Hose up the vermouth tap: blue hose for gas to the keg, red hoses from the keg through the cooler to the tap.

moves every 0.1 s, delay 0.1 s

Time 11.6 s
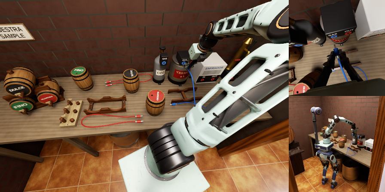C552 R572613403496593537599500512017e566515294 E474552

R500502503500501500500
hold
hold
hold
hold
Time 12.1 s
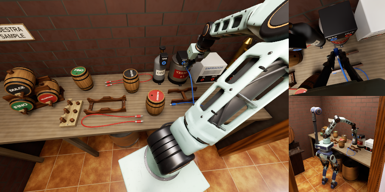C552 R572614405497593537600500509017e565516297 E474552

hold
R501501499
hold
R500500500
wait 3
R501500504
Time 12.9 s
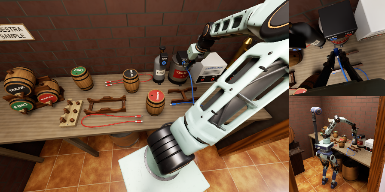C552 R572615404497593537600500510017e565516297 E474552

R500500508
R500500511
R499499512
R499500511
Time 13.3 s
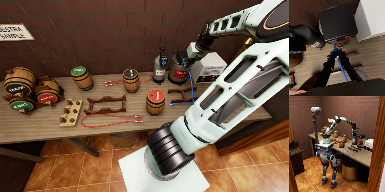C552 R572615408496593537600500510017e566518300 E474552

R499500510
R500500509
R499500512501501500500
R498500514502501500500e507507505
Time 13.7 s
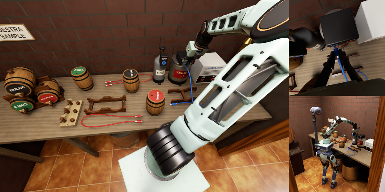C552 R572614412496593537600500510017e567520303 E474552

R497499516504500500500
R495498520505500501500
R494497523506500501500
R494497521
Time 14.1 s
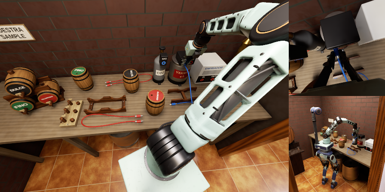C552 R571614415497593538600500508017e569522306 E474552

R495497520
R497498514504500500500
R499500508502500500500
R500500503501500500500
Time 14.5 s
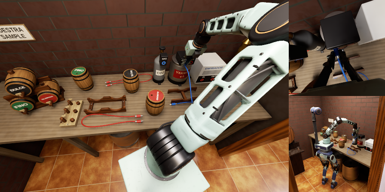C552 R571614415497593537600500509017e569522306 E474552

R501501499500500500500
R501501498
hold
hold
R501501499499499500511
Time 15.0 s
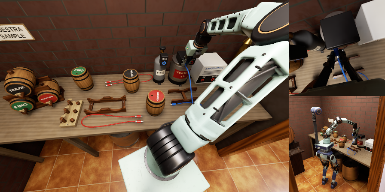C552 R571614414497593538600500509017e569521304 E474552

hold
hold
hold
R500493496
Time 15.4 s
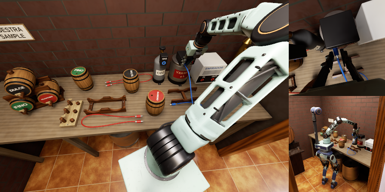C552 R572615413496593537600500510028e569522304 E474552

R500479491500499500500
R495478479498493500500
R487493465496483499500
R483509460495476499500
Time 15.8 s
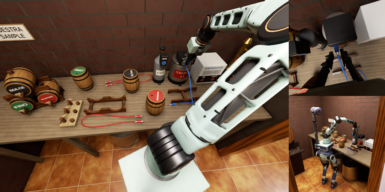C552 R571608409495593536599500514028e568519299 E474552

R483518465494474498500e510503488
R485523471494473498497e511507497
R486524476494473498500
R488524477494473497496
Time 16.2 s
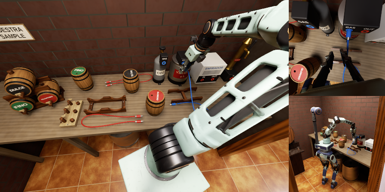C552 R564615393487596525587499549028e572519293 E474552

R489525479495473496500
R488525481496473496500
R488526481496474495500
R489527481496474494500
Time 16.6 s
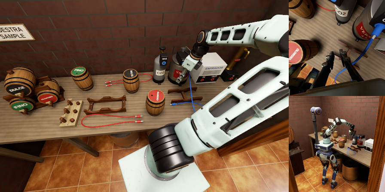C552 R559626384485598512560500580024e577524294 E474552

R489528482497474494500
R489530482498474495500
R489532481499474495500
R489535482499475494500e499506512
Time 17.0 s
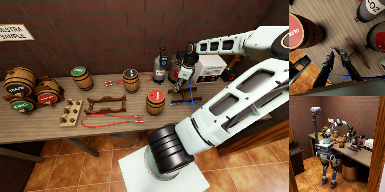C552 R554638376491600502524500597024e580528298 E474552

R489538481500476494500e498506515
R490535485500481496500
R494528490500489498500
R497519495500495499500
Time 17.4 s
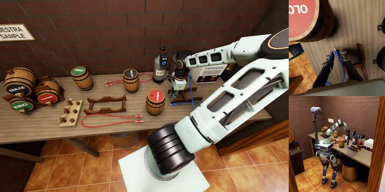C552 R549654368499600500489500599024e580532304 E474552

hold
R500501499
hold
R500500500
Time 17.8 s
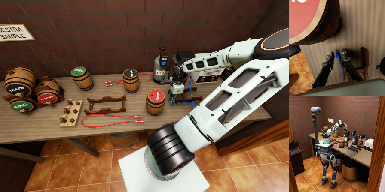C552 R548659367500600500485500599024e580534307 E474552

R499504499
R498512498500500499500
R498519498
R499521499
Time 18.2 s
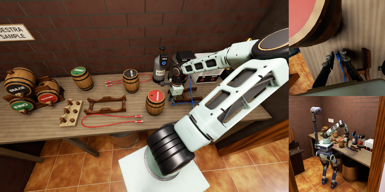C552 R547663366500600500485500599024e580535308 E474552

R500518499
R500514500501500500500
R500509500
hold
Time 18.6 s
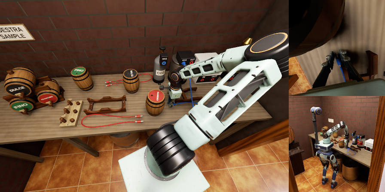C552 R547670366500600500485500599024e581539312 E474552

R500503499500500500490
R500503499499500500490
R500503500499500500490
R500502499499500500495
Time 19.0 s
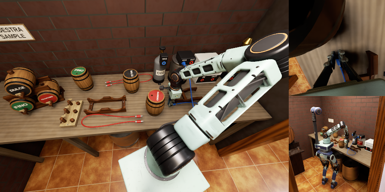C552 R547670366500600500485500599013e581539312 E474552

hold
hold
R500502499500500499500
hold
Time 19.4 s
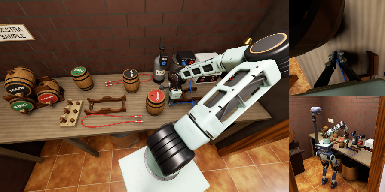C552 R547670366500600500485500599007e582539312 E474552

hold
R502500488499498500495
R503499477499496500500
R503499470500494500500e500487483
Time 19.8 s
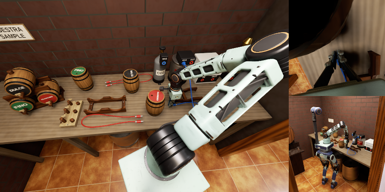C552 R548670363501600500483500599006e581538311 E474552

R502499469500493500500e499487483
R503500474500494500500e500491486
R502501482499496500516e500495491
R501501490
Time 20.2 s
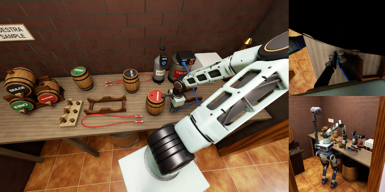C552 R549670351501600501474499597005e581533304 E474552

hold
hold
hold
R499502501500500500500
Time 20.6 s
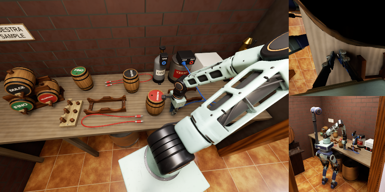C552 R549669349501600500473500596022e581532303 E474552

hold
hold
hold
hold
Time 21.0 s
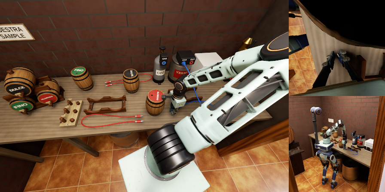C552 R549669350501600500473500596022e581532303 E474552

hold
hold
R500487500499497502500
R501472501498494505504
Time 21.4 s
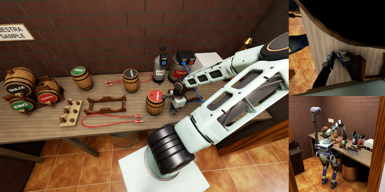C552 R549669349500600500473500596022e581532303 E474552

R507461503496490511500
R513459506493487517506
R522466513491488520500
R528478518491490520500
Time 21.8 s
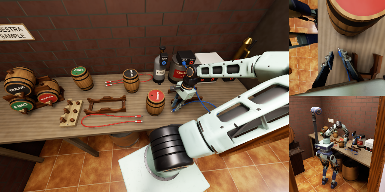C552 R553652352483598491458501591028e588534289 E474552

R522497515494494514500
R512510509497497507500
R504510504
hold
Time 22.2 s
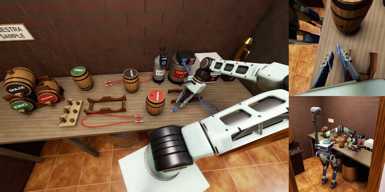C552 R561652357468593482451500587028e597549290 E474552

hold
R500500500
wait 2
R500500501
R500499501
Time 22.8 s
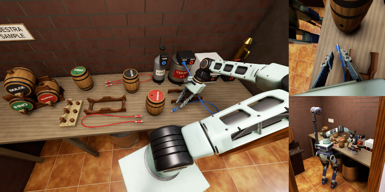C552 R562652357468593482451500587028e598550291 E474552

hold
hold
hold
R496509500501500498500
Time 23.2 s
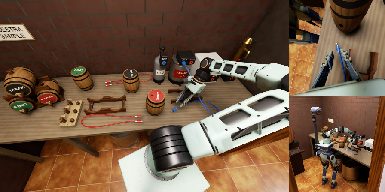C552 R562652357468593482451500587028e597550291 E474552

R493517499503501495500
R491523499504502492500
R491525498505502490500
R492524498504501492500
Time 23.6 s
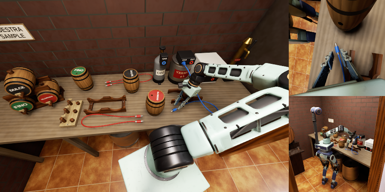C552 R559660357476596486452501588028e597549292 E474552

R494521498503501496500
R497517498
R498512498
R499506499
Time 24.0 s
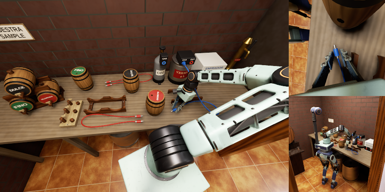C552 R556668356481598490453500588028e595548296 E474552

hold
R500503500499500500490
R500502500499500500490
R500502499500500500490
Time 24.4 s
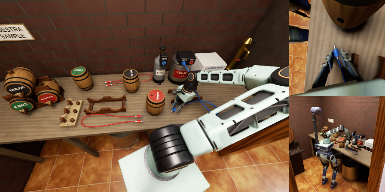C552 R556669356481598490453500588024e596549296 E474552

R500502498500500500482
hold
hold
hold
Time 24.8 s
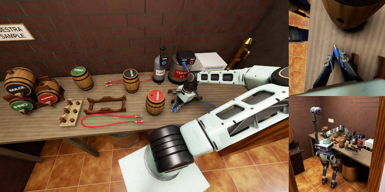C552 R556669356481598491453500588017e596549296 E474552

hold
hold
hold
R500489497499504500500
R499475495499509500500
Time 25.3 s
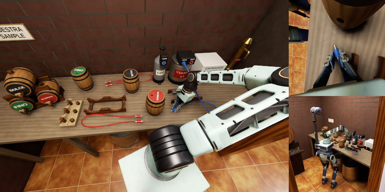C552 R556669356481598490454500589016e596549296 E474552

R497464492500516500500e488468479
R495461490500523500500
R493459492500527500500
R491459495499527500500
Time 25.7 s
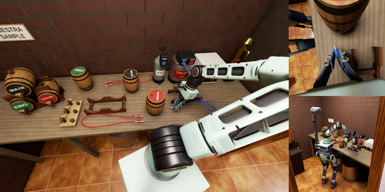C552 R554653352480598496480500598016e591537287 E474552

R489457500499527500500
R487455506499527501500
R485454515499527501500
R484455525500527500500
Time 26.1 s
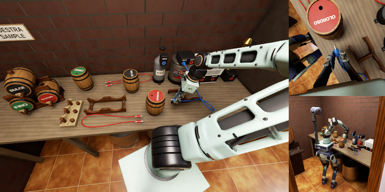C552 R549634354480598504522500598016e579521277 E474552

R484459533500527500500
R484465538500527500500
R486474539500527500500
R488480538500528500500
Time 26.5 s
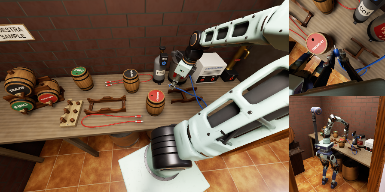C552 R542617368484598511559500581016e565511280 E474552

R491486535500527500500
R492489534501527500500
R493493533501527500500
R493495533500528499500
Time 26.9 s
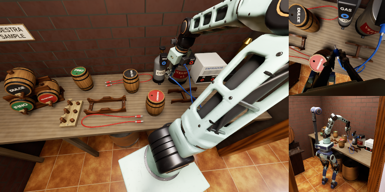C552 R538611383489598517586501550016e556509289 E474552

R494498532500526499500
R494501530501523499500e488504524
R496504525501517500500e492506522
R497505519501510500500
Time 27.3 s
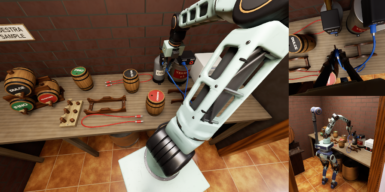C552 R535611397497598519599500516016e551510301 E474552

R499504511
R500501503500501500500
R500500500
hold
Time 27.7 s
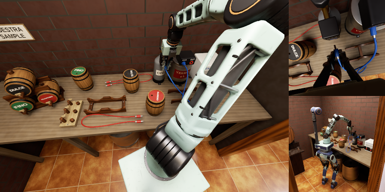C552 R535612401498598520599500510016e550512306 E474552

hold
R501500504500501500500
R502500509e505506506
R501500512e508508509
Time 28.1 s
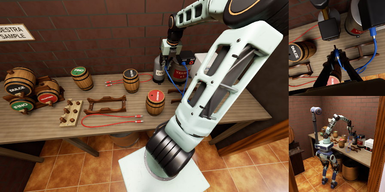C552 R535612402498598520600500510016e550512306 E474552

R500500512500500499500e508508510
R500500511501500499500
R499500510
R499499510
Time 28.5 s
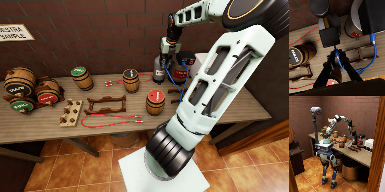C552 R535612407498598520600500510016e553516311 E474552

R499499514
R498499520504500501500
R496498525507500501500
R495498531509500501500
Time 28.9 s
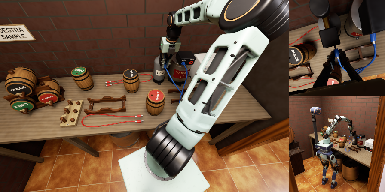C552 R535612408498598517600500510016e554518315 E474552

R495497536510500501500
R495497534
R498499517
R499500511504500500500
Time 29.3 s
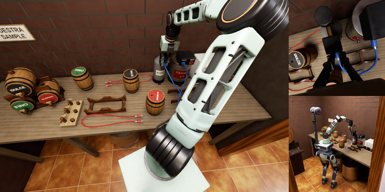C552 R534612413498598521600500509017e554519317 E474552

R501501504501500500500
R502502499500500500500
R502502495499500500500
R502503494
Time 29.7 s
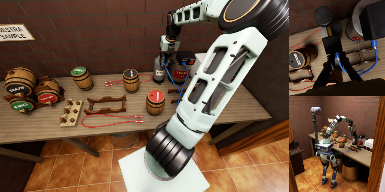C552 R535612411498598521600500509017e554518314 E474552

hold
hold
R500499499500500500500
hold
hold
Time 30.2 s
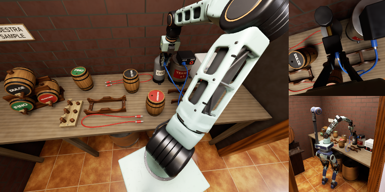C552 R535612411498597522600500509016e554518313 E474552

hold
R500500500
hold
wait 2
R500500500500500500512
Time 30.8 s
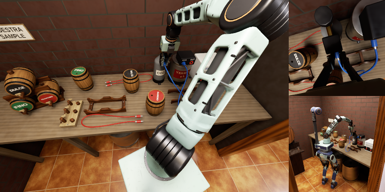C552 R535612411498597522600500509016e554518314 E474552

hold
hold
hold
R500497498499500500500
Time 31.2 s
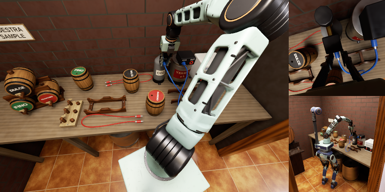C552 R535612411498597522600500509029e554518313 E474552

R501485493498499499500
R496474489498497499500
R476471488500492499500
R456475490501486499500
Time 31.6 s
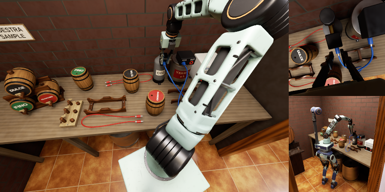C552 R533604408498598520599499513029e553516311 E474552

R443485494502481499500
R441495499502478499500e487499508
R441505503502476500500
R440510505503474500497
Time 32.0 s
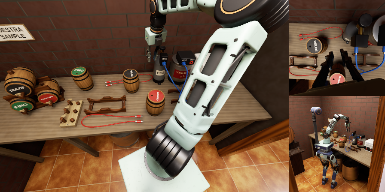C552 R509599406494597522591496541029e547513310 E474552

R443514507504473500500
R447517509504472501500
R451520511503473501500
R454523512503474501500
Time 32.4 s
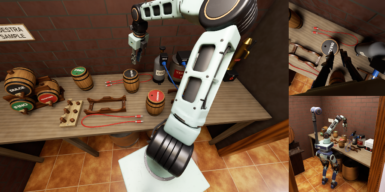C552 R484605409485596522567494574026e545519322 E474552

R453526513504473502500
R456527513504473503500
R457530514504472503500e488535533
R458532516504473503500
